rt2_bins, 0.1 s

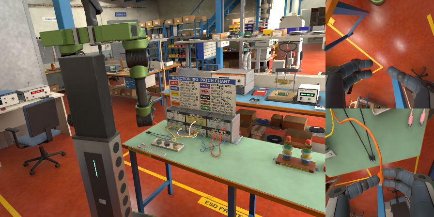R 488 -41 176, 10 28 -95, -89 45 4, 4, tips 0 -8 126, 12 13 130, -12 12 131. L 372 319 135, 25 11 -96, -42 91 0, 27, tips 0 23 129, 12 -21 131, -12 -21 131. Base. Camera -1069 -805 838, 88 35 -33, 34 -94 -9

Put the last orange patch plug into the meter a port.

0 134 119 129 128 129 104 255 128 128 127 128 128 128 128 127 128 128 128 128 128 128 128 201 128 128 128 128 128 128 128 128 128 128 128 128
